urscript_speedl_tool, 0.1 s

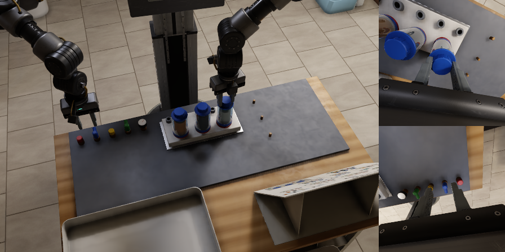R -368 1011 759, 0 100 0, -97 0 -26, 38. L 102 1026 864, 0 100 0, 92 0 39, 37. Base. Camera 1200, -2 81 59, 100 3 0

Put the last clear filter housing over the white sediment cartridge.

speedl(in_tool([0.000, 0.000, 0.000, 0.00, 0.00, 0.00]), a=5) # right
rq_move(167) # right
speedl(in_tool([0.000, 0.000, 0.000, 0.00, -0.01, -1.66]), a=5) # left
rq_move(146) # left
set_base([0.000, 0.000, 0.00])
